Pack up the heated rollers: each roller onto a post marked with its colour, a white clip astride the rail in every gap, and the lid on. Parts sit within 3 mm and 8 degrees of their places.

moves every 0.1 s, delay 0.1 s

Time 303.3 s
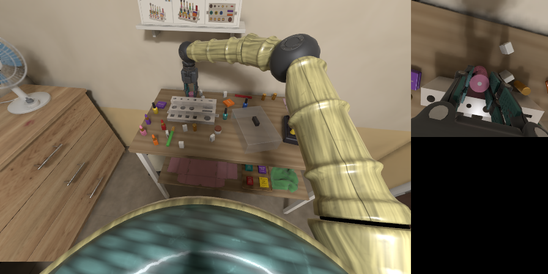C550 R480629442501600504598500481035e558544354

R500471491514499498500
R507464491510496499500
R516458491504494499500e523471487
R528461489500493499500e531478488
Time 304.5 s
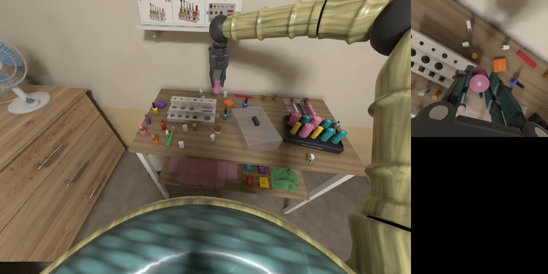C550 R518602425501600510599498513035e598520337

R547501484494488499500e537506485
R548501484494488500500e537507484
R548500484494487500500e536507482
R548501482496486500500e538507479
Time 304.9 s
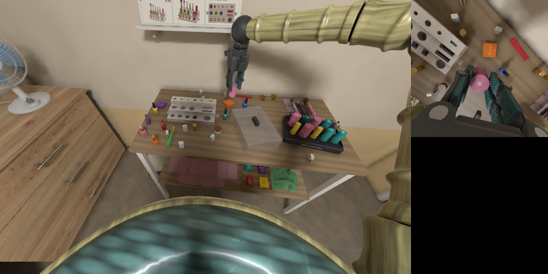C550 R538602418500600502595499531035e615522330

R549501481498486499500e540506475
R550500480499486499500e540506473
R550500480499486500500e539507471
R550500480499486500500e537507469
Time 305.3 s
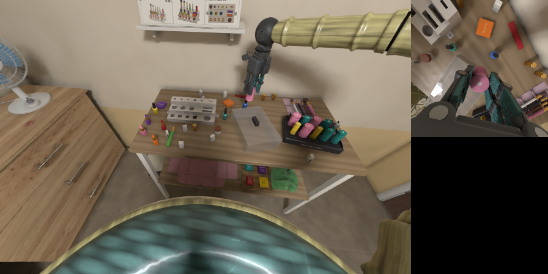C550 R559602410500600500586500551035e632525319

R550500480499486499500e535508469
R549499480500486499500e534509468
R549500480500486500500e532510468
R550500479499487500500e530510467
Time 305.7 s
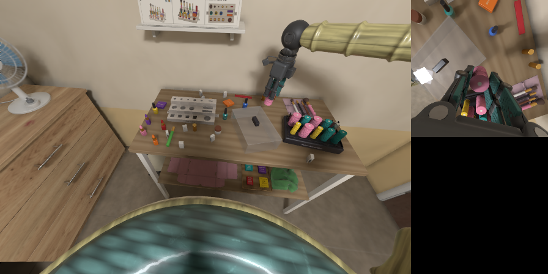C550 R581602401500600501573500568035e648528305

R549500479499487499500e528511467
R549500480500487499500e526512467
R549500480500488499500e525512465
R549499480499488500500e523512466
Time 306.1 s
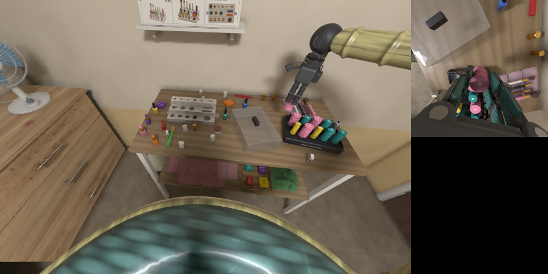C550 R603602392500600500559500581035e661533290

R549499480499488500500e521512466
R549500480500489499500e519512466
R548500480500490499500e518514466
R548499480500491499500e516514468
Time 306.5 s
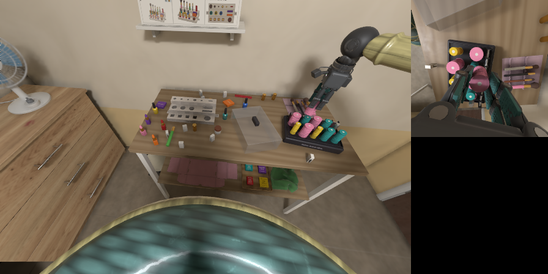C550 R624602383500600500544500590035e671539274

R548499480500492499500e514513469
R544500481499493500500e511512473
R539501484499494500500e509511477
R531502488500496499500
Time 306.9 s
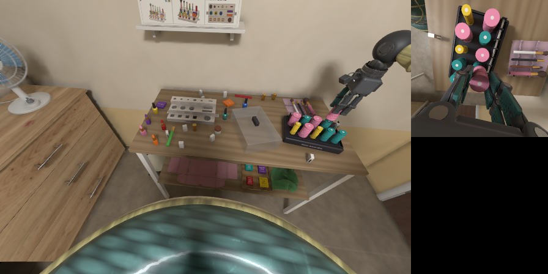C550 R644602375499600500532500595035e677545260

R522504491500498499500
R510504495
R502502499
hold
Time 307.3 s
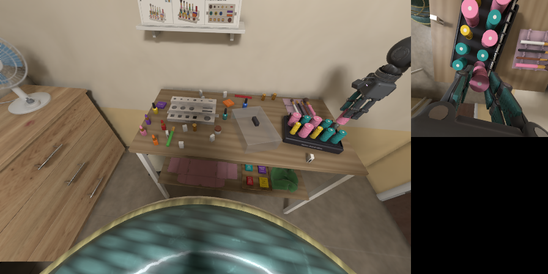C550 R653604371500600500530500595035e679548254

R499500500
R499500500
hold
hold
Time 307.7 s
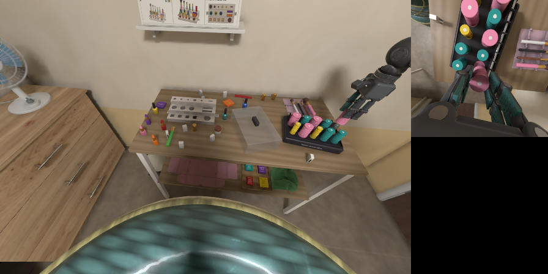C550 R653604371500600500530500595035e679548254

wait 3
R498499500
hold
R499498501
hold
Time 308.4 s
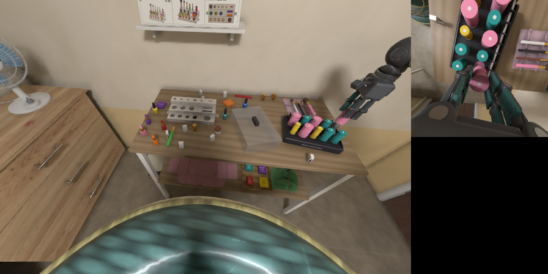C550 R652604371500600500530500595035e679548254

hold
R500505499
R500510498501499500500
R500512499
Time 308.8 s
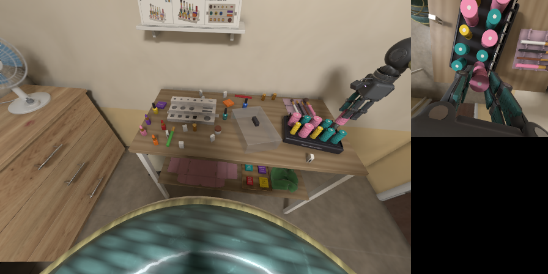C550 R653606371500600500530500596035e679548254

R499514500
R499520500
R499526500
R499525500e502511500
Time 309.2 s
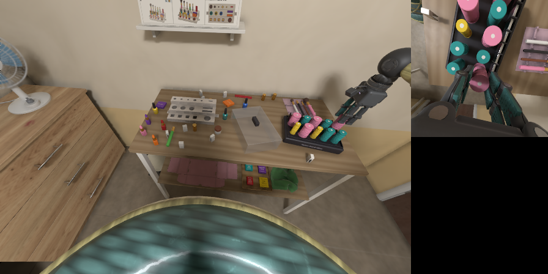C550 R653613371500600500529500596035e680550254

R499519500e501508501
R500510500e501505499
R499502500e500501501
hold
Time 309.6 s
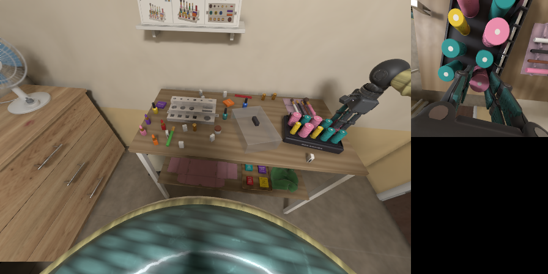C550 R653620371500600501529500596035e680553254

hold
R499500500500500501511
hold
hold
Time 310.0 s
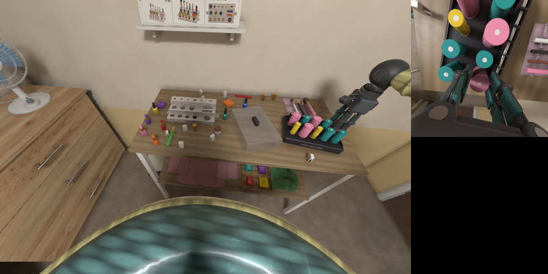C550 R652620371499600500529500596045e680553254

R500499499
R500497499
R499489499
R495480497
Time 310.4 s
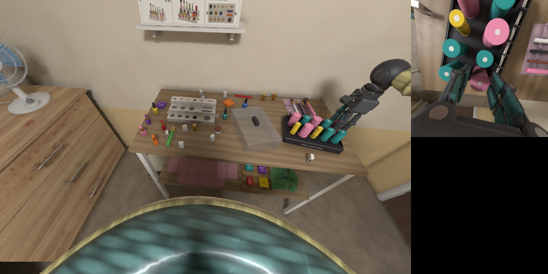C550 R653620371499600500529500596046e680553254

R481480486
R468486475500499499500
R461493468
R458497467499498500500e504506484
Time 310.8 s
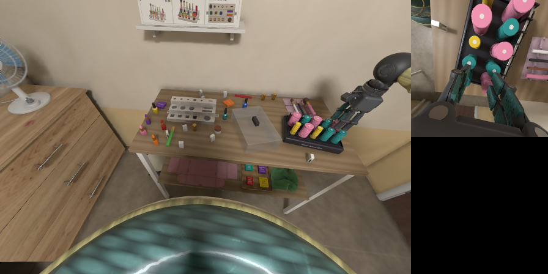C550 R643613364500600501528499596046e681551250

R458499467
R458501467499498500500
R458504467
R459509467499498501500
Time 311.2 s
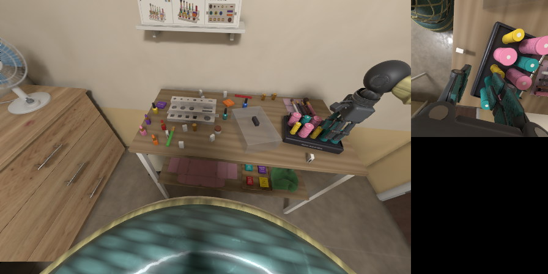C550 R625613349501600501526499597046e682553243

R464516472499498501500
R472522478
R482524486
R491522493e501508501
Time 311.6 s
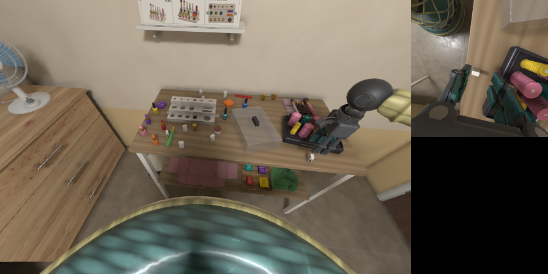C550 R612620338501600500524499597046e683555241

R497515497e500507502
R499507500
hold
hold
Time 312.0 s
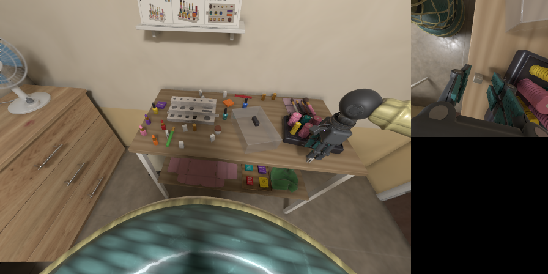C550 R610626337500600500524500597046e683557242

hold
hold
hold
R500507500500500500491
R500515500500501500500
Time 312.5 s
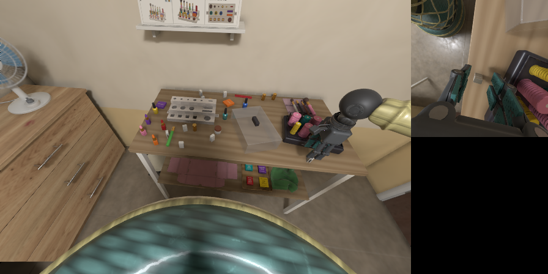C550 R610626337500600500524500597045e683557242

R500517500
R499514501
R499508500
hold
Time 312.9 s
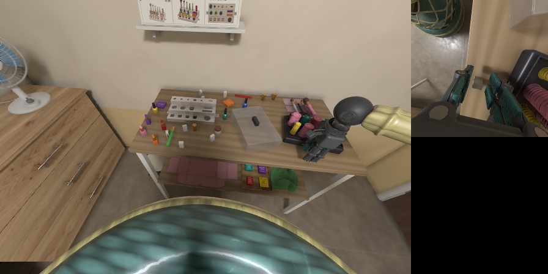C550 R610633337500600500525500597037e683558243

hold
hold
R499500500500500500475
hold
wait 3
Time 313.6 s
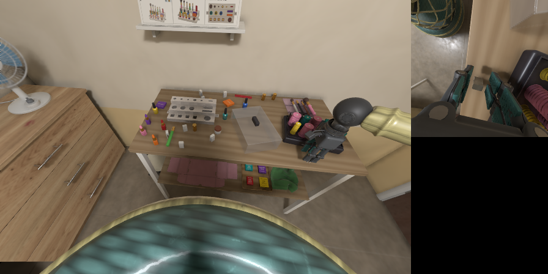C550 R610633337500600500525500597037e683558243

hold
hold
hold
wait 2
R500494500
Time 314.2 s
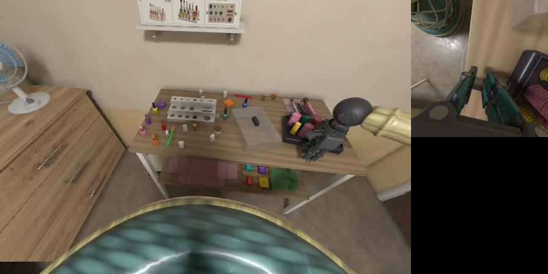C550 R610633337500600500525500597021e683558243

R500485500
R499473501500503499500
R500463503499507499500
R504458509498514499500e497486506
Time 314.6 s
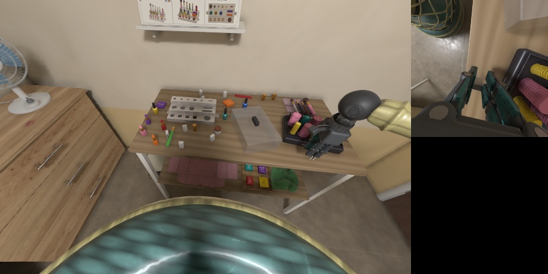C550 R610625338501600500528500596021e683556242

R511460517496521498500e495484515
R518467525496526497500e493482521
R523476531496529495500e492481524
R526483533496531494500e491482526
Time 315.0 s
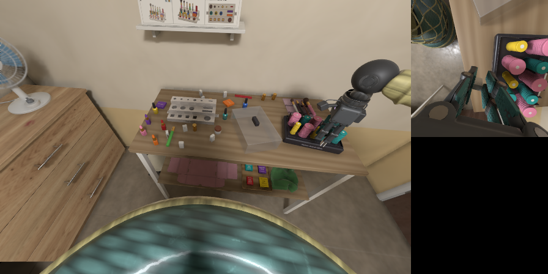C550 R617609346503600495558503581021e681550247

R526491534497531494500e491484526
R527496534498531493500e491486525
R528499533498532493500e490488526
R529500533498531492500e489489527
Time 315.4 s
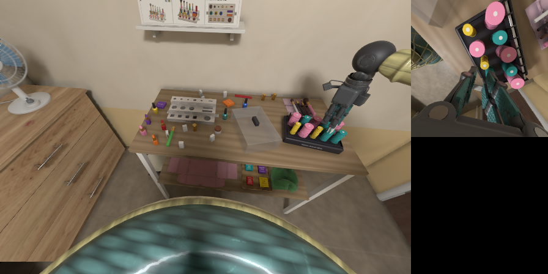C550 R629605361507599487589500546021e677543258

R530501533499531491500e488489528
R531502534499530491500e487490529
R532502534499529491500e486493531
R532503534500526491500
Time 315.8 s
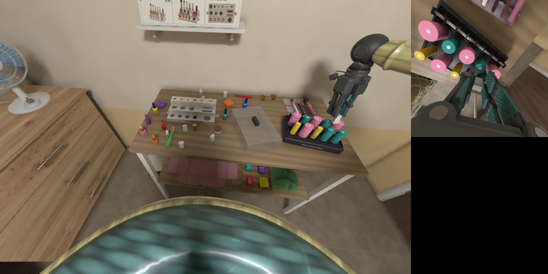C550 R642605375511597480599489501021e672538271

R530505531500521492500
R526508525501514494500
R519510517501506496500
R512510508
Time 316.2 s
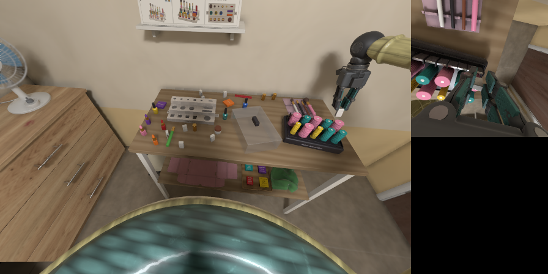C550 R654608387513596476595480474021e666536283

R505507502
R500503500
R499501500500500500500
hold
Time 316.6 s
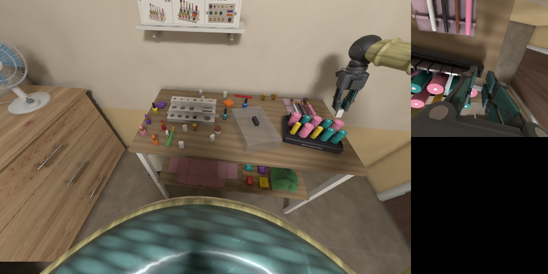C550 R657611389514596476594479474021e665537285

hold
hold
hold
R498502495500501500500e503504498
R498506492499501500500e505507495
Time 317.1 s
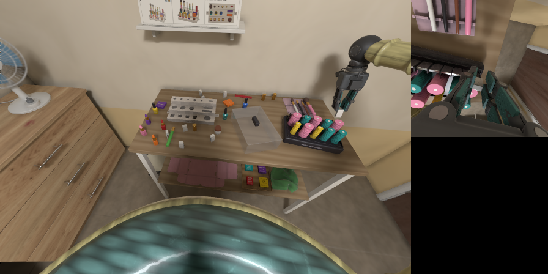C550 R657611389514596476594480474021e665537285

R499507493e503504497
R498507496e501502499
R497506499e501503500
R498505500
